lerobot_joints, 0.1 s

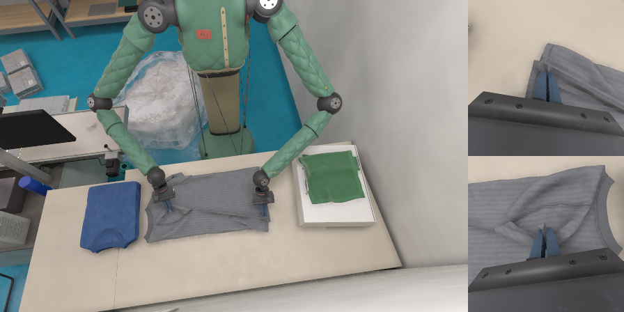R joints 22 49 -50 98 27 -46 37, 767 -338 43, 60 12 -79, 20 -98 0, 5. L joints 47 36 -82 89 12 -55 78, 845 163 32, 66 2 -75, 4 -100 0, 2. Torso joints 925. Base. Camera 1146 8 1313, -46 2 -89, 10 99 -3
{"right_j1.pos": 22.4, "right_j2.pos": 49.4, "right_j3.pos": -49.8, "right_j4.pos": 98.0, "right_j5.pos": 27.2, "right_j6.pos": -45.5, "right_j7.pos": 36.8, "right_grip.pos": 5, "left_j1.pos": 47.4, "left_j2.pos": 36.0, "left_j3.pos": -82.1, "left_j4.pos": 88.6, "left_j5.pos": 12.2, "left_j6.pos": -55.4, "left_j7.pos": 78.0, "left_grip.pos": 2, "t1.pos": 924.9, "forward.pos": 0.0, "left.pos": 0.0, "turn_left.pos": 0.0}

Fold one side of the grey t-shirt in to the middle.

{"right_j1.pos": 24.5, "right_j2.pos": 49.2, "right_j3.pos": -49.7, "right_j4.pos": 98.1, "right_j5.pos": 29.6, "right_j6.pos": -48.9, "right_j7.pos": 36.4, "right_grip.pos": 4, "left_j1.pos": 48.7, "left_j2.pos": 35.9, "left_j3.pos": -82.1, "left_j4.pos": 88.5, "left_j5.pos": 15.8, "left_j6.pos": -56.3, "left_j7.pos": 75.7, "left_grip.pos": 0, "t1.pos": 924.9, "forward.pos": -0.2, "left.pos": 0.2, "turn_left.pos": 0.0}
